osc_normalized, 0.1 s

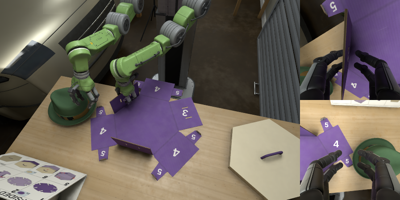R 698 -277 176, 31 -10 -94, 0 -99 10, 38, tips 19 -27 147, 18 27 147, -18 27 146, -18 -27 146. L 570 -135 84, -7 -12 -99, 47 87 -14, 23, tips 18 20 146, 18 -19 146, -18 -20 146, -18 19 146. Base. Camera 1042 181 868, -52 -20 -83, -27 96 -6

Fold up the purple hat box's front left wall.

[0.000, 0.000, 0.000, 0.000, 0.000, 0.000, 0.40, 0.000, 0.000, 0.000, 0.000, 0.000, 0.000, 0.000, 0.000, 0.000, 0.000, 0.000, 0.000, 0.000, 0.000, 0.000, 0.000, 0.000, 0.000, 0.59, 0.000, 0.000, 0.000, 0.000, 0.000, 0.000, 0.000, 0.000, 0.000, 0.000, 0.000, 0.000, 0.000, 0.000, 0.000]
